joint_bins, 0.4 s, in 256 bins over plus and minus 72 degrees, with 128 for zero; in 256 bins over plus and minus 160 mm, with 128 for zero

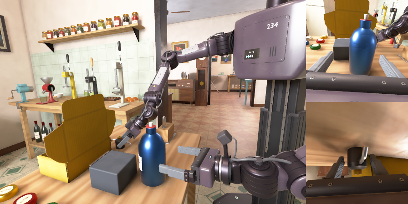R joints 76 44 -123 76 -17 -38 -43, 644 -351 788, 67 -27 -69, 37 93 0, 62. L joints 59 35 -116 71 39 22 -104, 586 24 874, 49 -87 -9, -87 -49 -1, 110. Torso joints 761. Base. Camera 824 367 1126, -45 -87 -19, -89 46 -4

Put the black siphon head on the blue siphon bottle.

127 125 128 123 129 130 128 50 128 128 128 128 128 128 128 255 127 128 128 128
